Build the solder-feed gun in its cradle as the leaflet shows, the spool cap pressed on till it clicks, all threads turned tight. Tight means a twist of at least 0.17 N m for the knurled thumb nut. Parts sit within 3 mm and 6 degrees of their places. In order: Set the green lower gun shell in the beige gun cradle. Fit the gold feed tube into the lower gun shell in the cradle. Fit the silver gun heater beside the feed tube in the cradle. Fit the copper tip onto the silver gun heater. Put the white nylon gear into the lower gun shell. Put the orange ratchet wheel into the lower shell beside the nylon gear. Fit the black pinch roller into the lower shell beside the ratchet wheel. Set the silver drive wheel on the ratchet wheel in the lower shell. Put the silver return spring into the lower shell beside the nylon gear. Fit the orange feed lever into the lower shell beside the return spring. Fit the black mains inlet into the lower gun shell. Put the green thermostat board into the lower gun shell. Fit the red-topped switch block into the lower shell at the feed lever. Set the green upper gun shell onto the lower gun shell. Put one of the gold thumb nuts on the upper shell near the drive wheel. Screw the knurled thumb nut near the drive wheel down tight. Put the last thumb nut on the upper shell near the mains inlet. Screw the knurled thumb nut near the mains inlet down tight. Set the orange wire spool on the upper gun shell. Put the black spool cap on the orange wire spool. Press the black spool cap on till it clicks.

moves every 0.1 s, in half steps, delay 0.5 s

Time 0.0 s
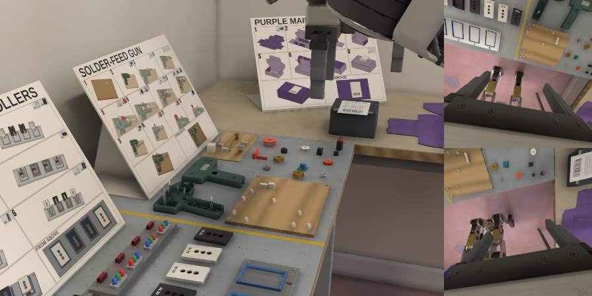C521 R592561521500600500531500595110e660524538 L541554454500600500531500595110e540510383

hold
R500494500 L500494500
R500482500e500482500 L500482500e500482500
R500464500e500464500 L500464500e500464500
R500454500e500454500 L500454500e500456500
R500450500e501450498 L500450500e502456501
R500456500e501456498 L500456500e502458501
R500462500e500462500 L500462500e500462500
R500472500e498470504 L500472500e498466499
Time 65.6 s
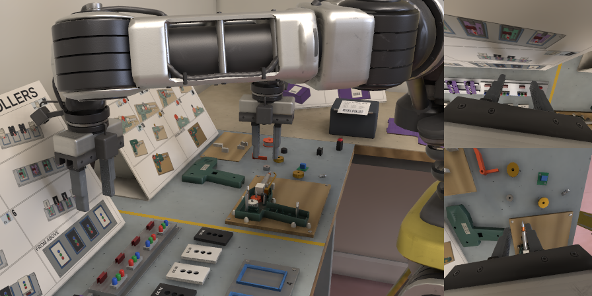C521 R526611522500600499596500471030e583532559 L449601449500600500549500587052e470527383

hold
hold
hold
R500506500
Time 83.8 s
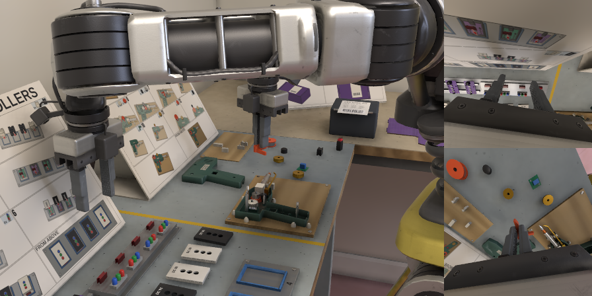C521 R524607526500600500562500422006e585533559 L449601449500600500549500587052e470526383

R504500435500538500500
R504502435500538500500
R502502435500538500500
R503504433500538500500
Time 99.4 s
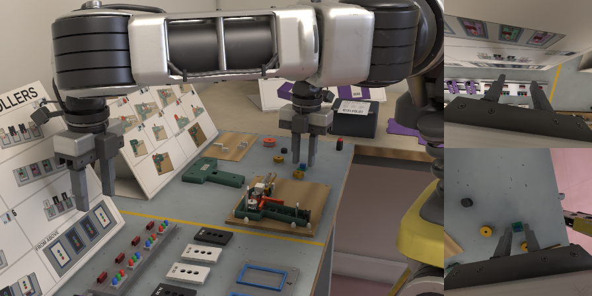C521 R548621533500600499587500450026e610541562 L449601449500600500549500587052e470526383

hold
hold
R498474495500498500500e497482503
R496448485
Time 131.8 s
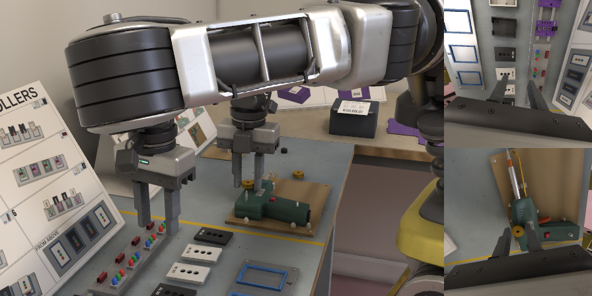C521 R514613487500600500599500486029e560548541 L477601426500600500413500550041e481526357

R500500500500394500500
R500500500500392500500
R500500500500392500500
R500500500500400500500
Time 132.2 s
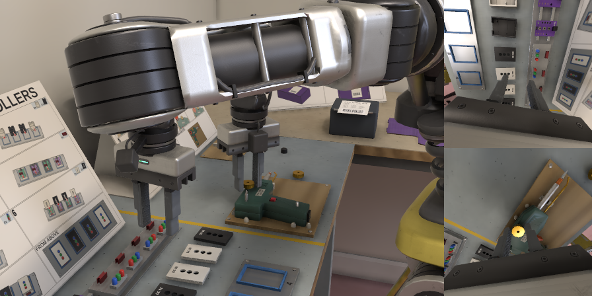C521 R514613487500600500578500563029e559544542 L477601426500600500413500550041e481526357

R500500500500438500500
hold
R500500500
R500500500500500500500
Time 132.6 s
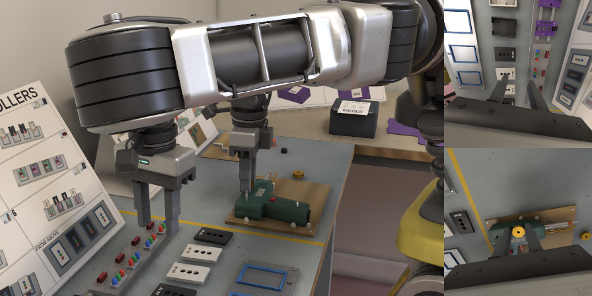C521 R514613487500600500508500600029e557540542 L477601426500600500413500550041e481526357

hold
hold
R500500500500500500483
hold
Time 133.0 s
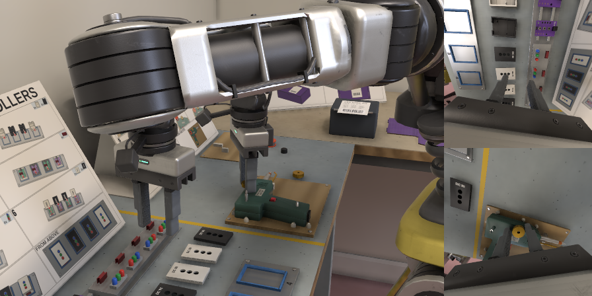C521 R514613486500600500480500598029e557539541 L477601426500600500413500550041e481526357

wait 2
R500500500500508500500
R500500500500546500500
R500500500500586500500
R500500500500604500500
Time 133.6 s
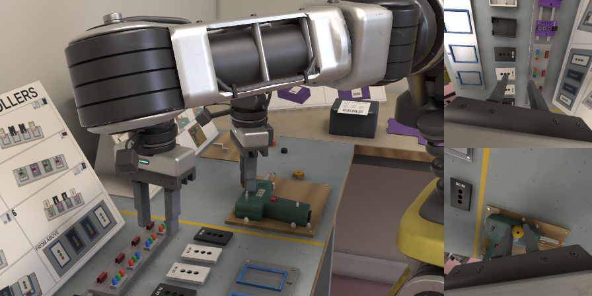C521 R514613486500600500480500598022e557539541 L477601426500600500413500550041e481526357

R500500500500606500500
R500500500500606500500
R500500500500608500500
R500500500500608500500
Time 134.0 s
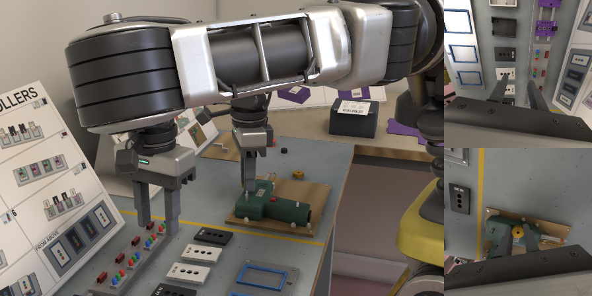C521 R514613487500600500504500600022e558540541 L477601426500600500413500550041e481526357

R500500500500608500500
R500500500498608499500
R500500500498606499500
R500500500500606500500
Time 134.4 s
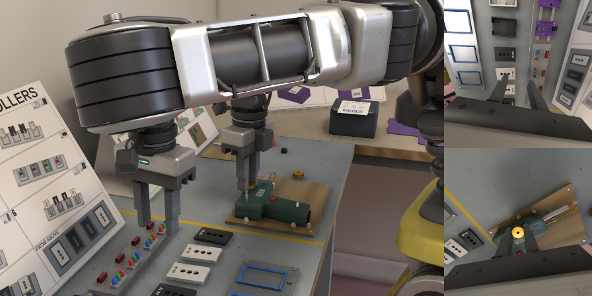C521 R514613487500600500575500566022e559544542 L477601426500600500413500550041e481526357

R499500497500608500500
R499500497500608500500
R500500500500606500500
R500500500498606499500
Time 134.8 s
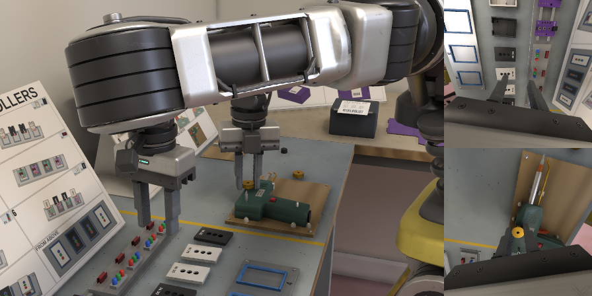C521 R514613487500600500600500490022e561549541 L477601426500600500413500550041e481526357

R500500500498608499500
R500500500500608500500
R500500500500608500500
R500500500500608500500
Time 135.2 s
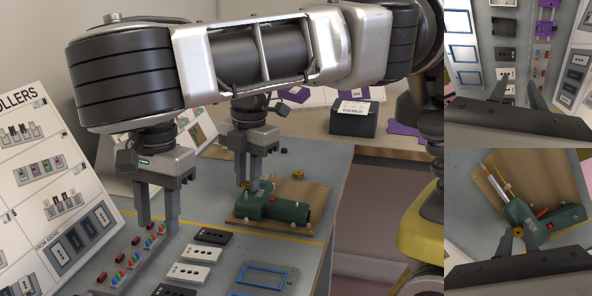C521 R514613486500600500561500421022e562554540 L477601426500600500413500550041e481526357

R500500500500606500500
R498500499500606500500
R498500499498608499500
R500500500498608499500
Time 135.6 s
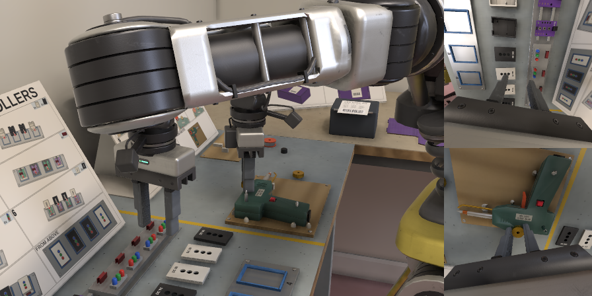C521 R514613486500600500484500401022e564559539 L477601426500600500413500550041e481526357

R500500500500606500500
R500500500500606500500
R500500500500600500500
R500500500500562500500
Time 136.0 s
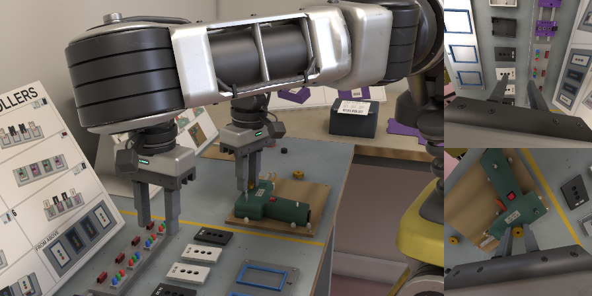C521 R514613486500600500417500444022e566565536 L477601426500600500413500550041e481526357

R500500500500522500500
hold
hold
R498500499500498500510
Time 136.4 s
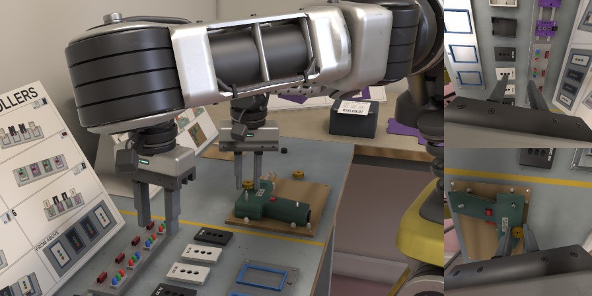C521 R514613487500600500402500521022e569572532 L477601426500600500413500550041e481526357

R498500499500498500507
R500500500
hold
R500500500500494500500
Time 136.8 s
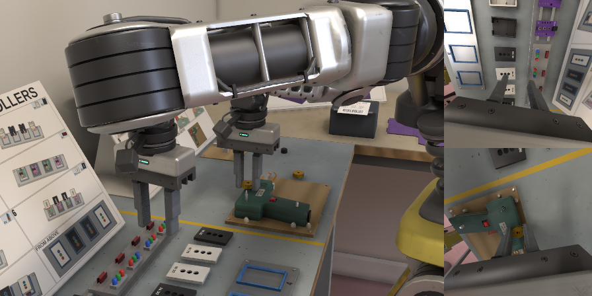C521 R514613487500600500408500539022e569572531 L477601426500600500413500550041e481526357

R500500500500456500500
R500500500500414500500
R500500500500396500500
R500500500500394500500
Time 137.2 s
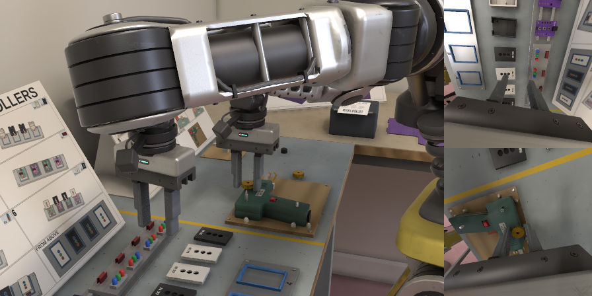C521 R514613487500600500408500538029e569572531 L477601426500600500413500550041e481526357

R500500500500392500500
R500500500500392500500
R500500500498394499500
R500500500498394499500
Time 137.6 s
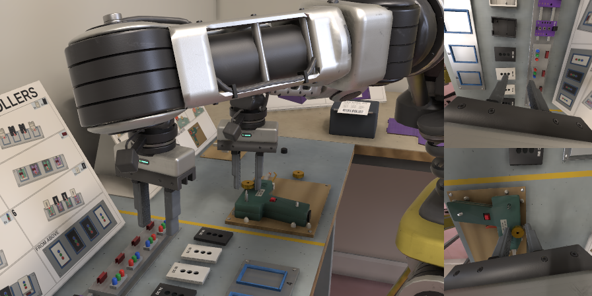C521 R514613486500600500400500496029e567568534 L477601426500600500413500550041e481526357

R502500501499392502500
R502498501499392502500
R500498500500394500500
R498500499500394500500
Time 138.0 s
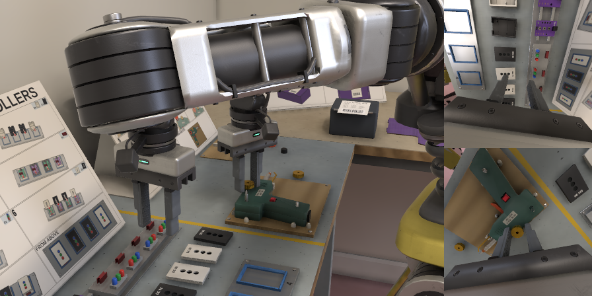C521 R514613486500600500435500424029e564561537 L477601426500600500413500550041e481526357

R500500500500392500500
R500500500500392500500
R500500500500394500500
R500500500500394500500
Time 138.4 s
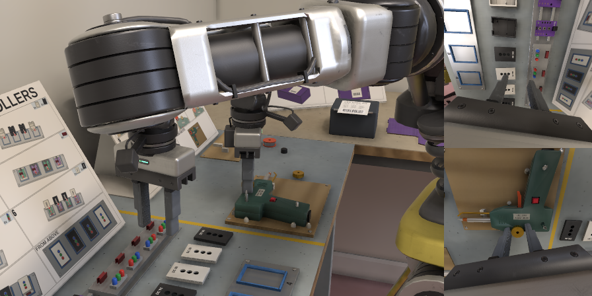C521 R514613487500600500511500401029e563555540 L477601426500600500413500550041e481526357

R500500500500392500500
R500500500500392500500
R500500500498394499500
R500500500498394499500
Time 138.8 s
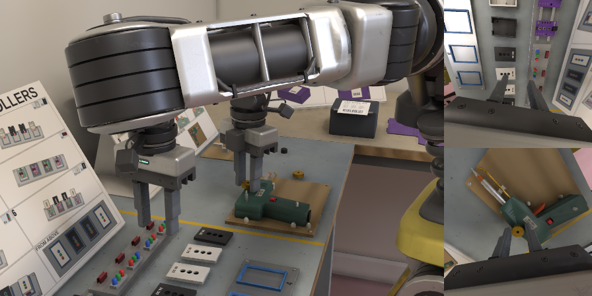C521 R514613486500600500580500440029e561550541 L477601426500600500413500550041e481526357

R500500500500394500500
R500500500500392500500
R501500498500392500500
R500500500499394502500
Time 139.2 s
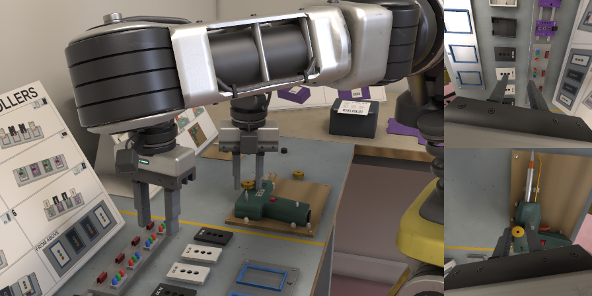C521 R514613487500600500599500517029e559545541 L477601426500600500413500550041e481526357

R500500500500394500500
R500500500500400500500
R498500499500438500500
R499500502500478500500
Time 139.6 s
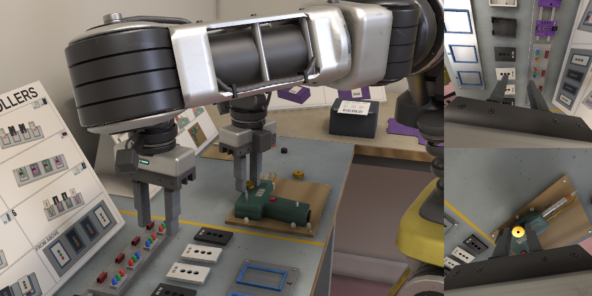C521 R514613487500600500555500583029e558541541 L477601426500600500413500550041e481526357

hold
hold
R500498500500502500484
hold
